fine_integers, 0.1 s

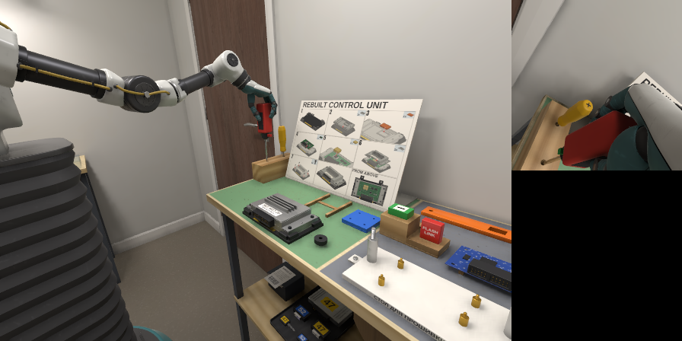R 735 -195 244, 5 -9 -99, 95 -29 8, 34, tips 1 23 122, 19 69 125, 2 75 126, -15 63 122, -28 65 109. Base. Camera 69 -874 356, 63 71 -32, 72 -68 -9
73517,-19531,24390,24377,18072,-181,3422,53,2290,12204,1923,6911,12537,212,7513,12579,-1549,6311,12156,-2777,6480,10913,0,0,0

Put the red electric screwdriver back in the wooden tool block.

73518,-19531,23988,24370,18069,-189,1975,1503,7248,9861,2010,3784,11242,432,5121,11708,-1345,6094,12155,-2767,6522,10913,-7,4,0
